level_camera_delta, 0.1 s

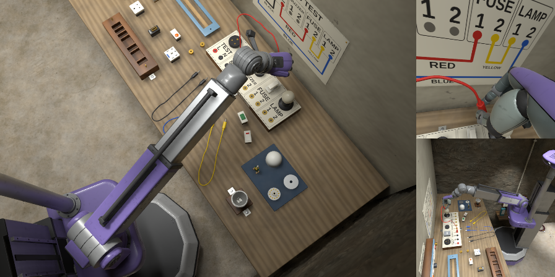R 165 1175 619, 0 93 36, 100 -1 3, 0, tips 15 39 121, 16 63 122, 7 33 73, -8 29 65, -17 31 58. Base. Camera 1391, -5 96 29, 100 6 0

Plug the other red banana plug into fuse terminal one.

R472525478519506500500t501507498i500494499m500500500r500501499l501500501 B500500500
